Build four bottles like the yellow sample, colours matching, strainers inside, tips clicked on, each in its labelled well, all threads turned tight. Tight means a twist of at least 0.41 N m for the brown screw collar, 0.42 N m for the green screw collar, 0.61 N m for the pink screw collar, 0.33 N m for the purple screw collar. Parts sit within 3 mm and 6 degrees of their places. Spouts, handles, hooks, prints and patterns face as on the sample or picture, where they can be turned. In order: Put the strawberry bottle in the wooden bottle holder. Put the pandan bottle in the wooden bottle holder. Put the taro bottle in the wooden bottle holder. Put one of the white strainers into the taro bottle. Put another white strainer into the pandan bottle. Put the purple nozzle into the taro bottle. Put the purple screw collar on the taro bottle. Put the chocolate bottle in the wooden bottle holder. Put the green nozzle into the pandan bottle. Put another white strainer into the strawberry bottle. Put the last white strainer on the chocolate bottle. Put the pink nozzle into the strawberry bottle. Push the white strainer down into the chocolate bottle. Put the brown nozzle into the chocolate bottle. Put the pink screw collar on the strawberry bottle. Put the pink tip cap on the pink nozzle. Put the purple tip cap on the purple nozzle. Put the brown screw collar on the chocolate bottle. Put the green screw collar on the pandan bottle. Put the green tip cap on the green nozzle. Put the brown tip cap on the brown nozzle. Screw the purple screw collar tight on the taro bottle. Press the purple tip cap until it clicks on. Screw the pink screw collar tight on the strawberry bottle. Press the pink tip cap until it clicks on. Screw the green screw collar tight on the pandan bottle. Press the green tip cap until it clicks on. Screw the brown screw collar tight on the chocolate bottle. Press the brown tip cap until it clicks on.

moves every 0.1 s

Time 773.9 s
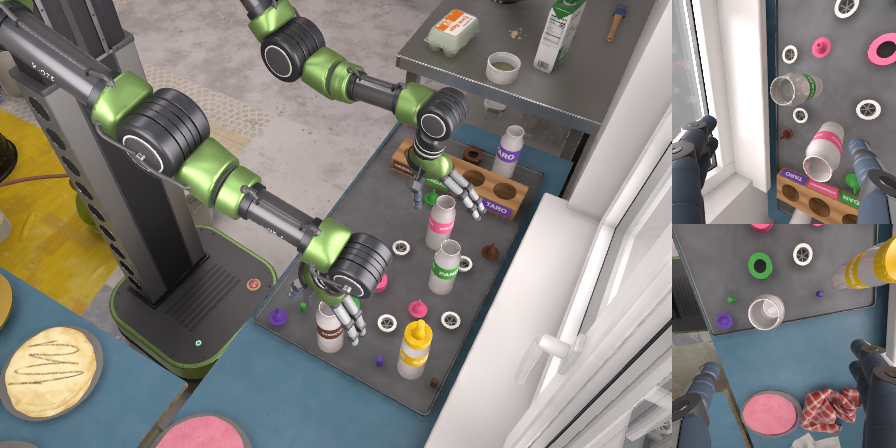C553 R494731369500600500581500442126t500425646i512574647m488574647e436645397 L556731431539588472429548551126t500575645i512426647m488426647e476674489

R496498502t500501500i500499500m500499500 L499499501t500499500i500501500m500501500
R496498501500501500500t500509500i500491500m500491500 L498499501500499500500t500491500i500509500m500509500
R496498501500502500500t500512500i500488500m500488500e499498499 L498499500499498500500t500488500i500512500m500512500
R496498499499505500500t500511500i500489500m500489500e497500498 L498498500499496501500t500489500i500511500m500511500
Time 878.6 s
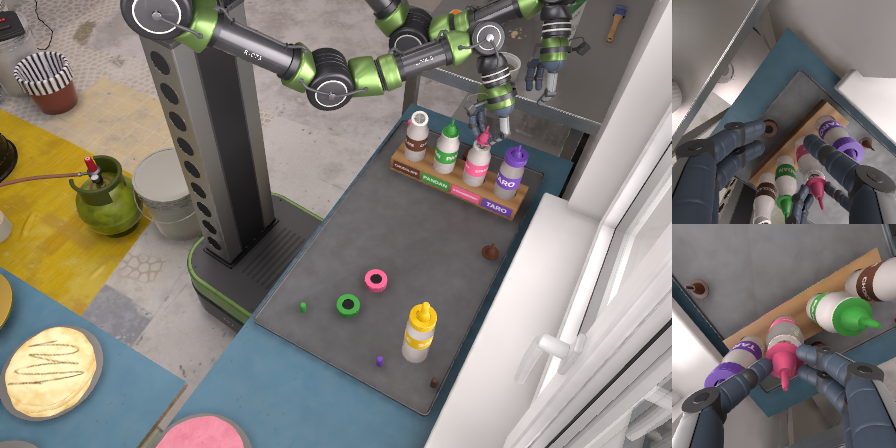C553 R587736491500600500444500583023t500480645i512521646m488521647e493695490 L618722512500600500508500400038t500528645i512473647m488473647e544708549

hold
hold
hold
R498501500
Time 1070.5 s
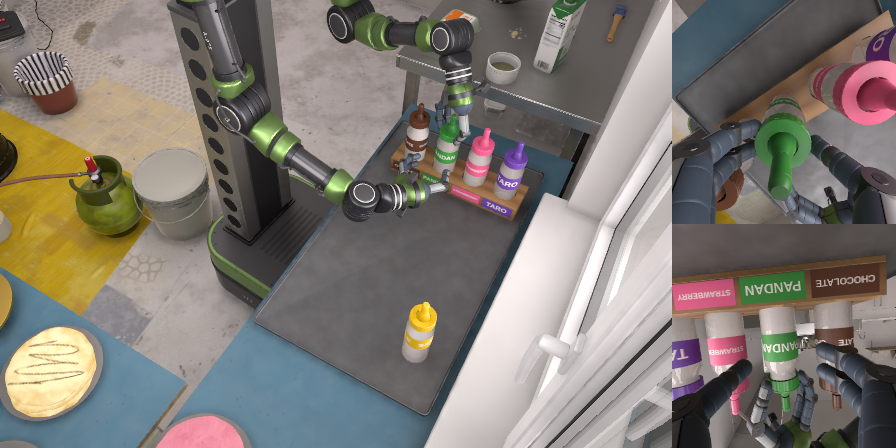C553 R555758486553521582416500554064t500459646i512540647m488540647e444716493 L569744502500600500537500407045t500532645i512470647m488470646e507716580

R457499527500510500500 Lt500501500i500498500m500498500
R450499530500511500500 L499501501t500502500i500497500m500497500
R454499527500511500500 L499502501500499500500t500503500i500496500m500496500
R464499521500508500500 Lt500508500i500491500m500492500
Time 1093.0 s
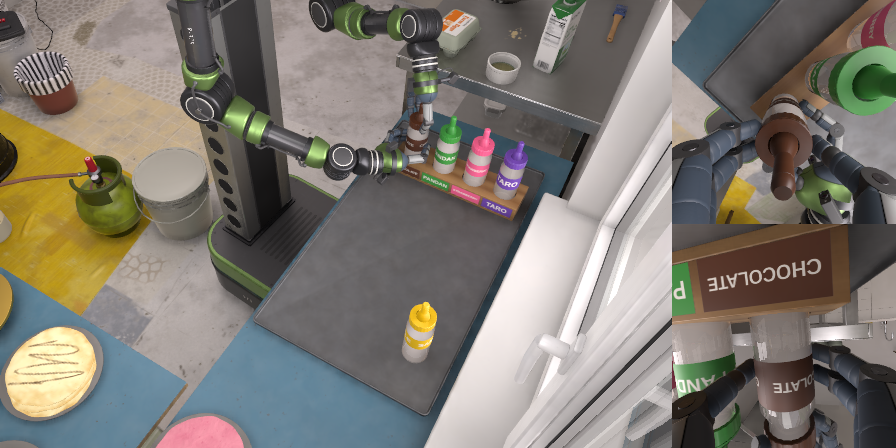C553 R550762512565521574425500566048t500467645i512533647m488532646e424716503 L550745513500600501517501401044t500531645i512469646m488471646e495717593

L500500500499529500500i500519495m500517495
L499499500500527500500
L499499500500526500500
L499499500500526500500m500517496
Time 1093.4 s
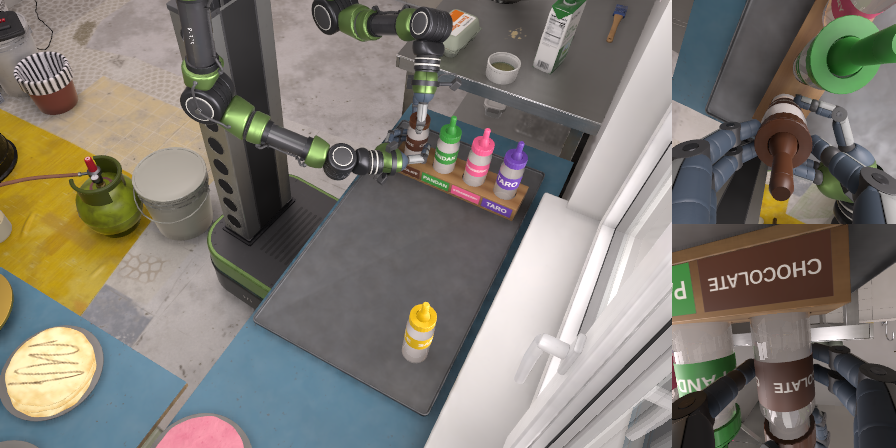C553 R550762512565521573425500566048t500467645i512533647m488532646e424716503 L550745513500600501486501401044t500531644i512470646m488471646e498717590

L499499500499521500500
L499499501499514500500
hold
R499500501500499500500
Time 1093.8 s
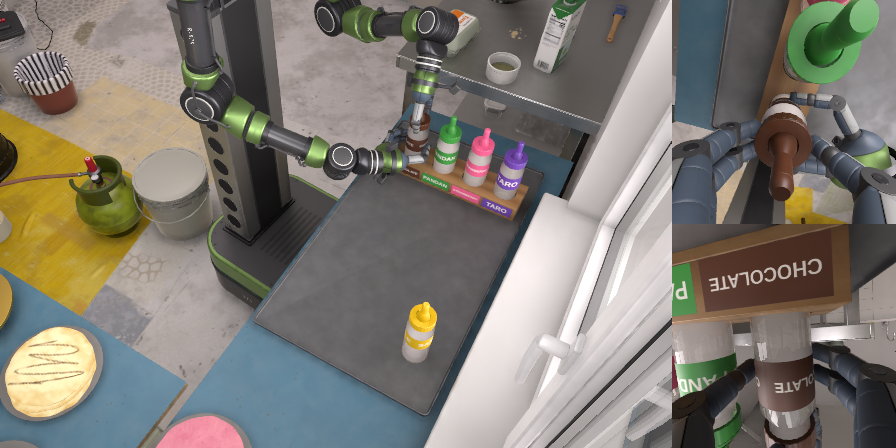C553 R550762512565521573425500567049t500467645i512533647m488532646e423716503 L550745513500600500469500405043t500531644i512470646m488471646e499717589

R499500501
L500499500
hold
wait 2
L499499500500509500500
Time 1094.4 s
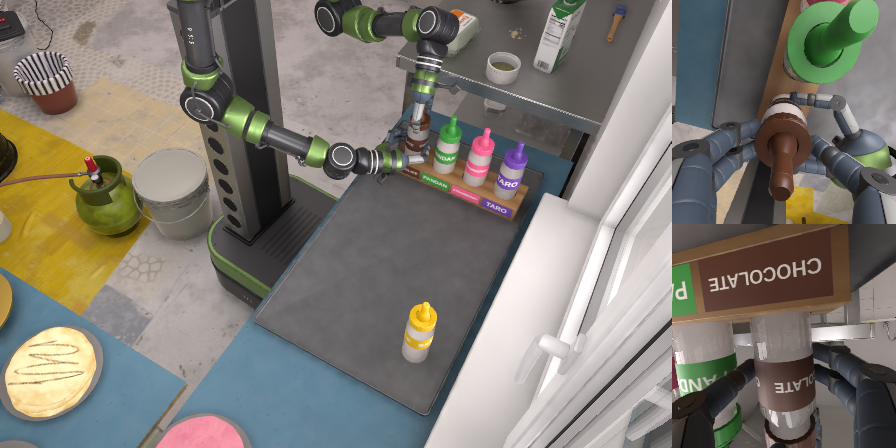C553 R550762512565521573426500567049t500467645i512533647m488533647e423716503 L550745513500600500468500405043t500531644i512470646m488471646e499717589

L499499500500518500500
Ri500480495 L499499500500525500500
L500499500500526500500
L500499500500520500500
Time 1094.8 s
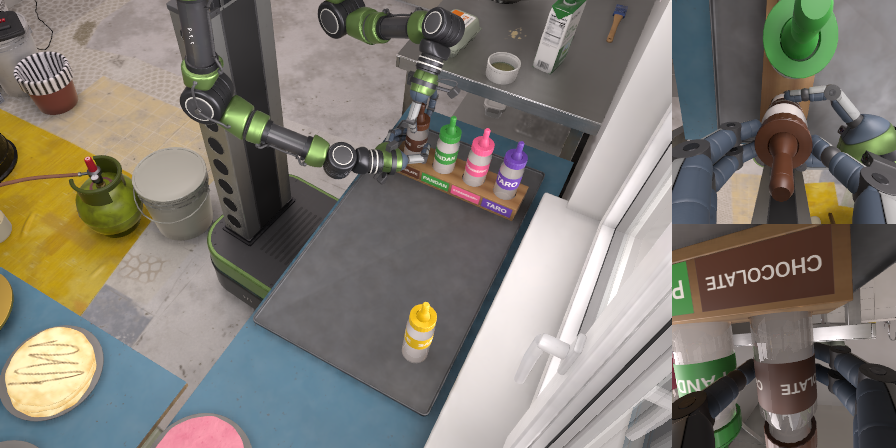C553 R550762512566521573426500567048t500468644i512534648m488533647e423716503 L550745513500600500451500413043t500531644i512470646m488472646e502717586

hold
Rt500520495i500478494
L499500501500504500500
hold
hold
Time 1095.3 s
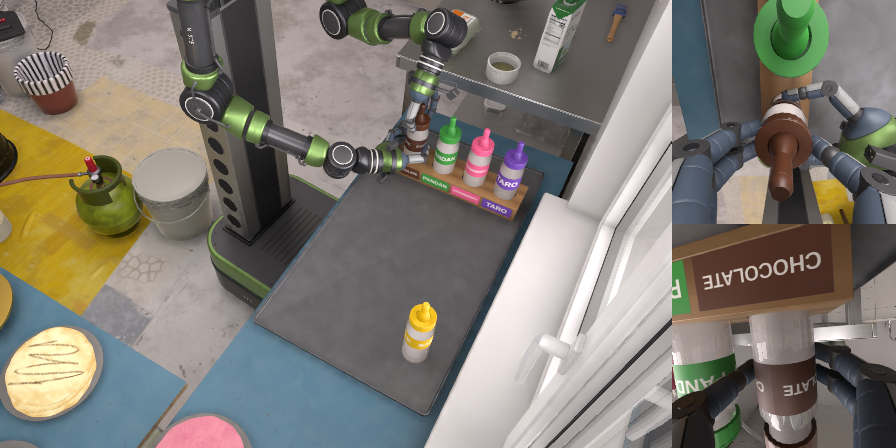C553 R550762512566521572426500567048t500469644i512534648m488533647e423716503 L550745513500600500443500418043t500531644i512470646m488472646e503717585

Rt500510498i500489497m500490497 L500499501t500480495i500516496m500515496
Rt500499500i500500501m500501500 L500498501t500482496i500515497m500513497
Rt500498500i500502500m500502500 L500498501500501500500t500483496i500514497
Rt500498500i500503500m500503500 L500498501500500500500t500483496m500512497
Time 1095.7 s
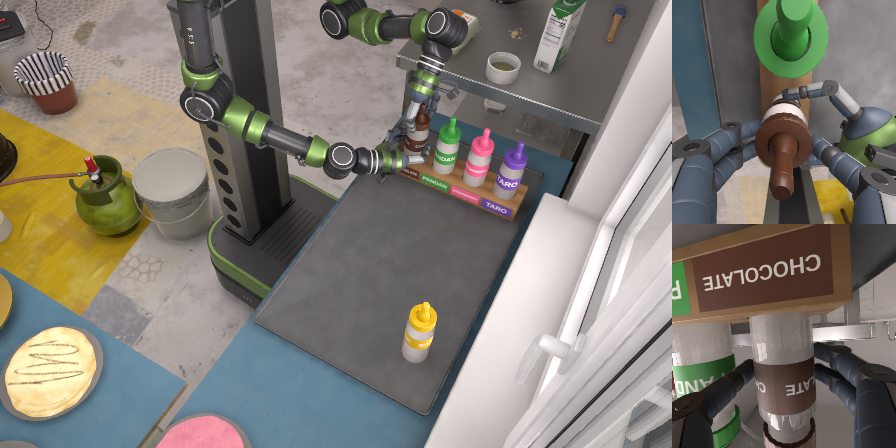C553 R550762512565521573426500567052t500466644i512535648m488534647e423716503 L550745513500600500443500418044t500531645i512470646m488471646e503717585

Rt500498500i500504500m500503500 L500499501500500500500t500484496i500513497
R499499500t500495500i500505499m500506499 L499499501500499500500m500512497
R497498498t500494501m500505500 L499499501500485500500t500485496
R494497494i500502499m500503500 L499499501500468500500t500485497i500512497m500511497
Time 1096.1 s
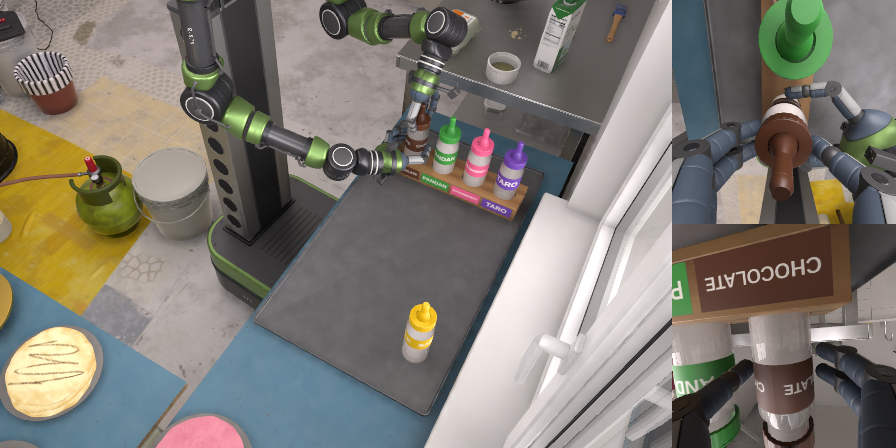C553 R549763512564521574425500566061t500462645i512540647m488539647e424716503 L550744513500600500445500416044t500531645i512470646m488471646e503717585

R488495487m500501500 L499499501500454500500
R481493480 L499499501500447499500
R474492472 L498499500500445499500
R470490467 L499499500500448499500t500489498i500509498m500509498
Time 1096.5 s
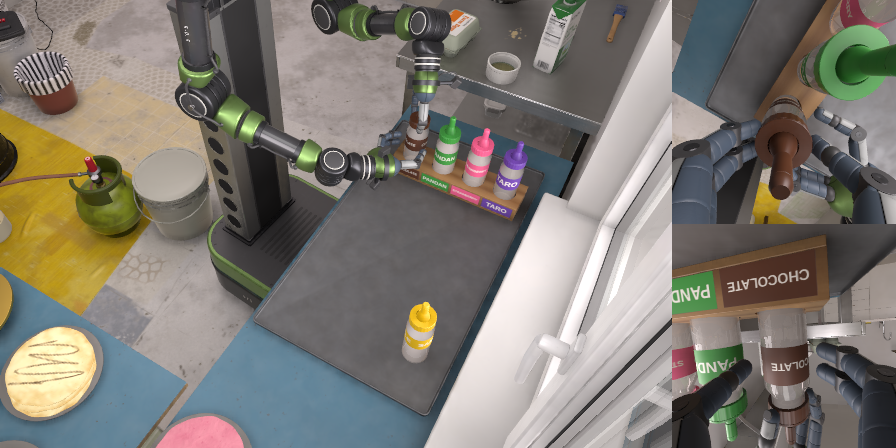C553 R543760505564521574425500566064t500459645i512540647m488540647e421716505 L550744513499600501504501400044t500531645i512470646m488471646e497717591

R473491470 L499499500499463499500t500496499i500503499m500503499
R479493477 L499499500499479499500t500501500i500499500m500499500
R488496487 Lt500502500i500498500m500498500
L499500500500502500500t500503500i500497500m500497500
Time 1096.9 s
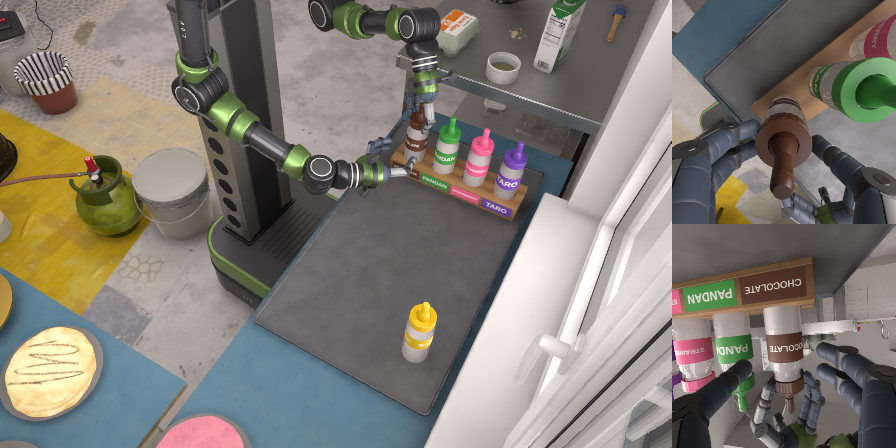C553 R537758497564521574425500566064t500459645i512540647m488540647e419715509 L550744513500600500529500404048t500534645i512468646m488469646e495717594

L499500501500523500500t500504500i500496500m500496500
L500500501500541500500t500504500i500496500m500494500
L500499501500540500500
L500499500499526500500t500496500i500504500m500504500
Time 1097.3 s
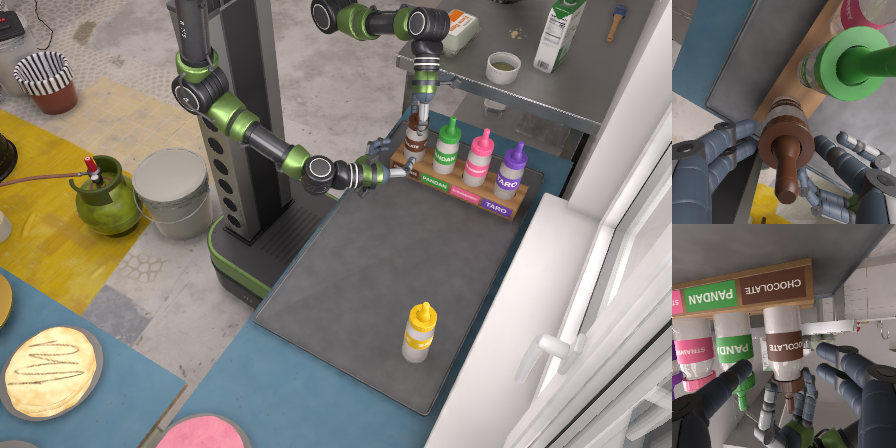C553 R537758497564521574425500566064t500459645i512540647m488540647e419715509 L551744513500600500494500400056t500537645i512464646m488464646e497717591

Lm500505500
hold
L499499501500501500500t500496500i500504500m500504500
Lt500496500
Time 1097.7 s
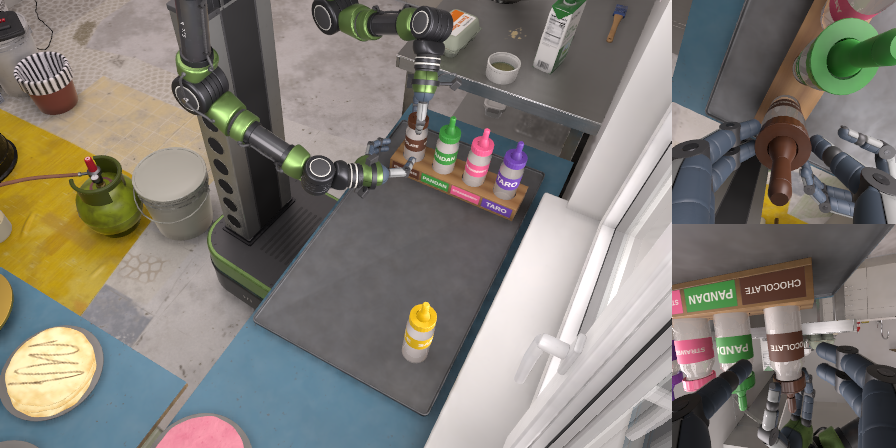C553 R537758497564521574425500566064t500459645i512540647m488540647e419715509 L550744513500600500488500401047t500533645i512470646m488468647e497717591

Lt500488497i500509498m500510498
L499499500500499500500t500480494i500515496m500516496
L499499500500489500500t500479494i500515496m500518496
L499499500500477500500i500516496m500519495
L499499501500468500500t500482496i500515497m500518496
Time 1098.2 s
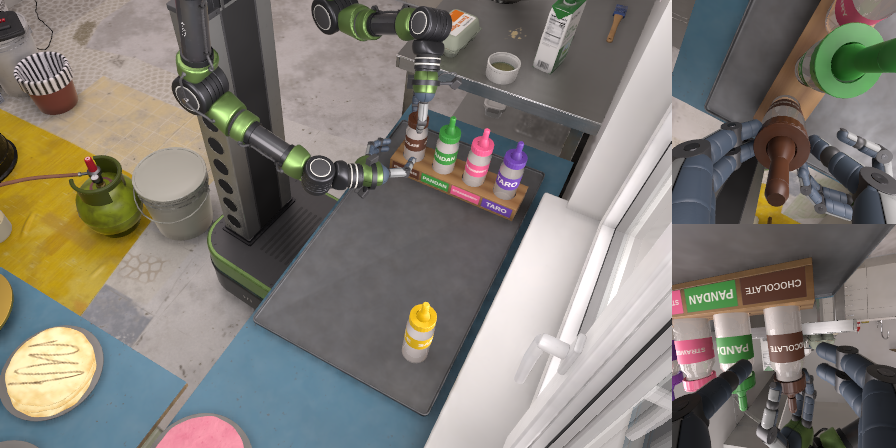C553 R537758497564521574425500566064t500459645i512540647m488540647e419715509 L551744513500600500497500400043t500530644i512471646m488469646e497717591

L499499501500465500500t500483496i500514497m500517496
L499499501500474500500t500484496m500516496
Li500512497m500515497
Lt500485497m500514497
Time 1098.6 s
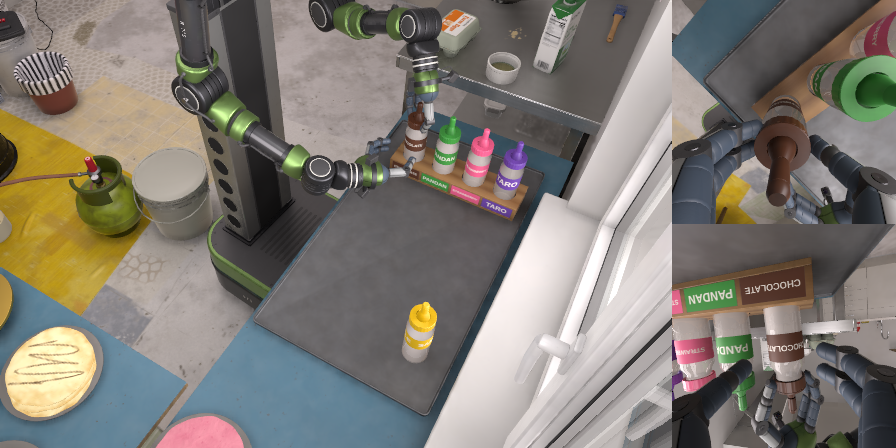C553 R537758497564521574425500566064t500459645i512540647m488540647e419715509 L550744513499600500528501404044t500531645i512471646m488469646e495717593

Li500511498
Lt500486497
L499499501500500499500m500513497
Li500510498
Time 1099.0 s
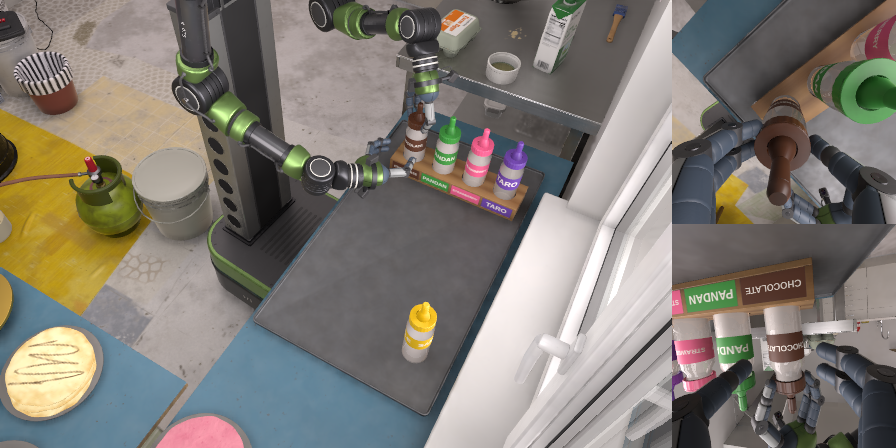C553 R537758497564521574425500566064t500459645i512540647m488540647e419715509 L550744513499600500529500404044t500531645i512471646m488469646e495717594

Lt500487497
Lm500512497
Lt500493499i500505499m500506499
Lt500499500i500501500m500501500
Lt500501500i500498500m500499500
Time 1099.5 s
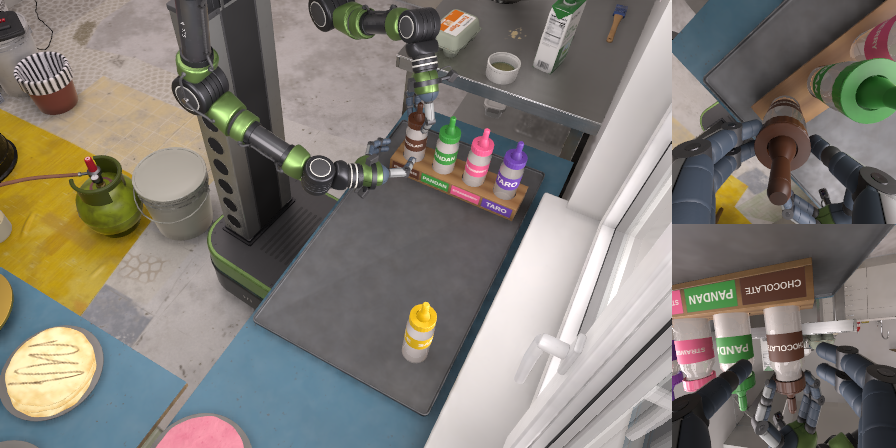C553 R537758497564521574425500566064t500459645i512540647m488540647e419715509 L550744513500600500529500404045t500532645i512470646m488469647e495717594

Lt500503500i500497500m500497500
L499500500500505500500t500504500i500496500m500496500
L499500500500513500500t500505500i500494500m500495500
L499500500500516500500m500497500
